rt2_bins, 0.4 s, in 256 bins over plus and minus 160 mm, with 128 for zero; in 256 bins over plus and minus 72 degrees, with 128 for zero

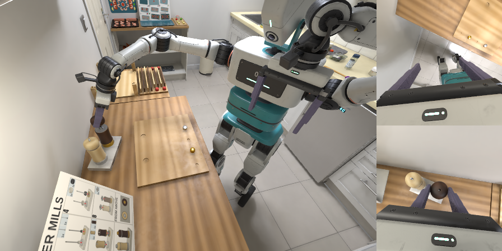R 659 -447 183, 37 -24 -90, -53 -85 1, 56. L 345 140 382, 0 0 -100, 0 -100 0, 128. Base. Camera 804 203 719, -53 -46 -71, -68 73 4

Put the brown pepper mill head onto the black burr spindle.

0 128 128 113 128 128 128 165 128 128 128 128 128 128 0 128 128 128
